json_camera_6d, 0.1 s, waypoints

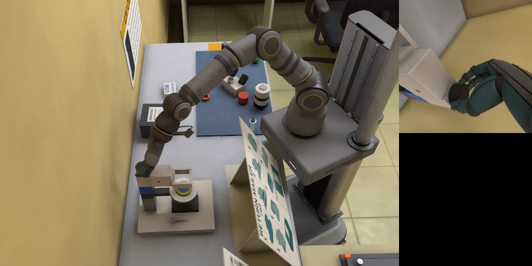R -164 102 1199, -48 47 74, -21 76 -62, 28, tips 11 18 105, 21 58 104, 3 60 105. Base. Camera 1225, -3 -64 -76
{"arm": {"position": [-0.164, 0.102, 1.199], "rotation": [0.850, 0.456, 0.265, -0.212, 0.755, -0.620], "gripper": 0.028, "thumb": [0.011, 0.018, 0.105], "index": [0.021, 0.058, 0.104], "middle": [0.003, 0.060, 0.105]}, "base": [0.000, 0.000, 0.000]}

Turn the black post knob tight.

{"arm": {"position": [-0.165, 0.103, 1.197], "rotation": [0.671, 0.741, 0.040, -0.639, 0.604, -0.477], "gripper": 0.014, "thumb": [0.021, 0.060, 0.084], "index": [0.016, 0.034, 0.096], "middle": [0.004, 0.046, 0.100]}, "base": [0.000, 0.000, 0.001]}
